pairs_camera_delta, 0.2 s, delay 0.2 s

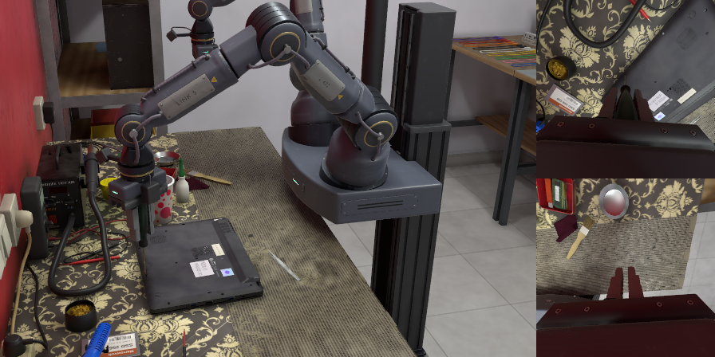R -190 -280 1886, -1 91 41, -24 -40 89, 8. L -252 105 1276, -1 91 41, 61 -32 73, 26. Base. Camera 747, 1 -91 -41

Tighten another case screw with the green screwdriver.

R: position x=+0 y=+0 z=+0 grip=+1 | L: position x=+0 y=+1 z=-2 rotation rx=+0.4 ry=-47.0 rz=-21.1 grip=-26 | base forward=+0 left=+0 turn_left=+0.0
